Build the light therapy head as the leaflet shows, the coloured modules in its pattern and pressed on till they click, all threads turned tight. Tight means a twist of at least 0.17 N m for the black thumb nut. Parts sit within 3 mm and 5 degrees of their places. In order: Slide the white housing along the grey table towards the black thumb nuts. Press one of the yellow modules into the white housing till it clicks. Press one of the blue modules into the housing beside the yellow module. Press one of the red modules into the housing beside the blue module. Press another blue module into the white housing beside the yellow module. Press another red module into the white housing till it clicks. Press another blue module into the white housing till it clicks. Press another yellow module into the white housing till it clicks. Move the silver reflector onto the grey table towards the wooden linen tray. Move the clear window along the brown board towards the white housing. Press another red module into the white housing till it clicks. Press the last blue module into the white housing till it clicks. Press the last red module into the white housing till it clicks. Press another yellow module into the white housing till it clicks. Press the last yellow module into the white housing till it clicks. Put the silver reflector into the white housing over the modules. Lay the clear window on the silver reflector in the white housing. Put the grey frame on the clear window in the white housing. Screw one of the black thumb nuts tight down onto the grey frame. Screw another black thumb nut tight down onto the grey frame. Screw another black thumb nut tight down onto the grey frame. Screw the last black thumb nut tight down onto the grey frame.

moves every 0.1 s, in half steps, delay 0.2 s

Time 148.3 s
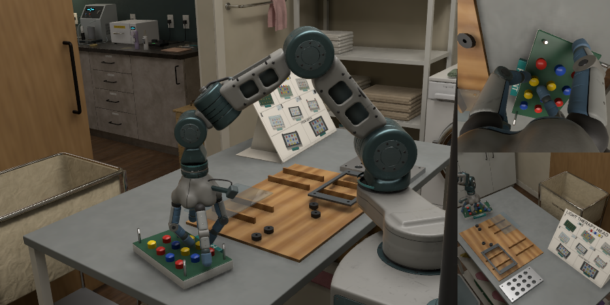C518 R474645532500600500402500482026t500478657i601500654m500523657r390500649e536543530

Ri511500491r494500495
Rt500505500i511500491m500495500r491500492
hold
Rt500505500m500494500
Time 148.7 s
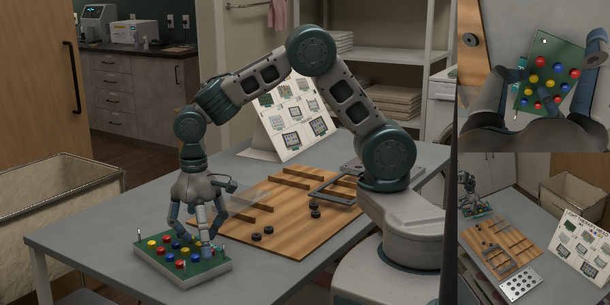C518 R474643532500600500402500482030t500476658i618500643m500525658r382500643e537542530

Rt500505500m500495500
Rt500505500m500495500
Rt500505500m500494500
Rt500505500m500494500
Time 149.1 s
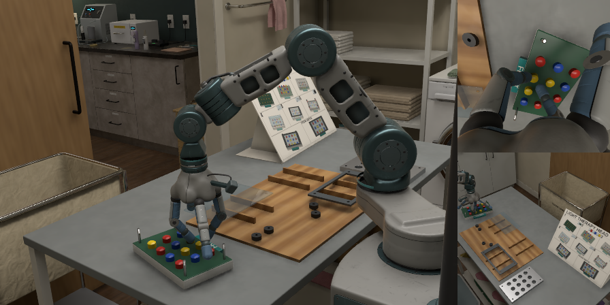C518 R474643532500600500402500482016t500483658i623500638m500518658r376500638e537542530

Rt500505500m500494500
Rt500505500m500494500
Rt500505500m500494500
Rt500502499m500497498
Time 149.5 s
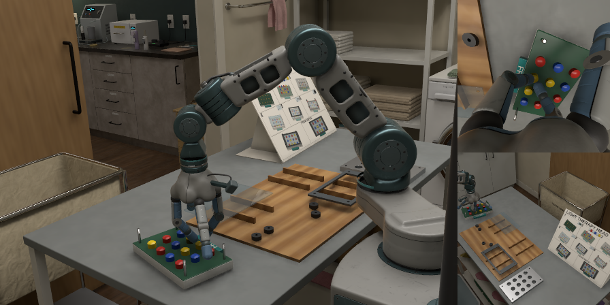C518 R474643532500600500402500482003t500489658i623500638m500511658r376500638e537542530

R500506500t500507496i498500502m500490494r503500503
R500512500t500512493i494500505m500482489r506500505
R500518500t500512494i493500506m500482490r507500506
R500518500t500506498i493500505m500491496r507500505
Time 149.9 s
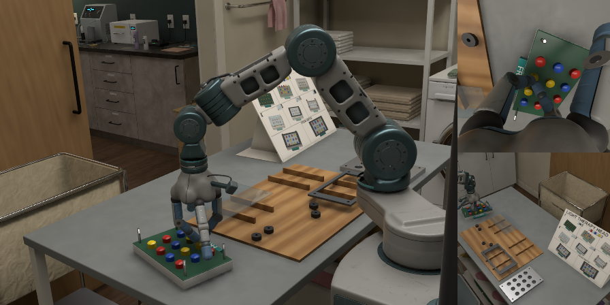C518 R474644532500600500402500482000t500493657i623500639m500507657r377500639e537542530

R500518500t500505498i493500505m500492496r507500505
R500520500i493500505r507500505
Ri496500503
Ri499500501r501500501
